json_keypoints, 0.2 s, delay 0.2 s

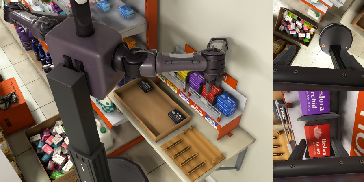R 467 -442 1036, 0 0 -100, 91 -41 0, 61. L 260 291 1058, 0 0 -100, 0 -100 0, 110. Base. Camera -718 -750 2240, 58 39 -72, 52 -86 -5
{"right": {"points": [466.8, -442.3, 1156.5, 429.5, -425.7, 1036.5, 503.8, -458.7, 1036.4]}, "left": {"points": [260.1, 290.5, 1178.0, 259.9, 225.5, 1058.0, 259.9, 355.5, 1058.0]}, "base": [0.0, 0.0, 0.000]}

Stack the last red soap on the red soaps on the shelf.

{"right": {"points": [466.4, -442.7, 1162.5, 426.2, -424.8, 1042.6, 506.3, -460.5, 1042.5]}, "left": {"points": [260.3, 290.1, 1178.1, 260.0, 225.2, 1058.1, 260.0, 355.2, 1058.2]}}
